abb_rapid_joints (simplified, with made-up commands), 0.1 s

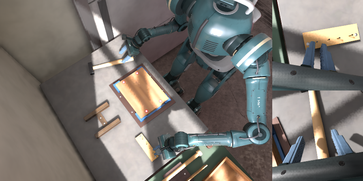R joints -18 6 5 133 -5 -73 22, 391 -311 59, 65 -22 -72, -36 -93 -5, 60. L joints 58 51 -76 89 62 -49 -162, 576 258 52, 48 -20 -86, -39 -92 0, 13. Torso joints 444. Base. Camera 695 342 1185, -19 -34 -92, -81 59 -5
T_ROB_R: MoveAbsJ [-17.7,6.3,5.3,132.5,-5.0,-73.5,21.8], v10, fine, tool0;
T_ROB_R: g_MoveTo 59.8;
T_ROB_L: MoveAbsJ [58.3,51.5,-75.5,88.6,61.7,-48.8,-162.4], v10, fine, tool0;
T_ROB_L: g_MoveTo 12.8;
Set_torso [444.3];
Set_base [0.0,0.0,0.0];

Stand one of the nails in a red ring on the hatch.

T_ROB_R: MoveAbsJ [-18.5,6.0,5.1,130.1,-5.5,-70.3,22.2], v100, fine, tool0;
T_ROB_R: g_MoveTo 52.5;
T_ROB_L: MoveAbsJ [57.6,50.5,-75.8,86.6,61.6,-47.5,-163.1], v80, fine, tool0;
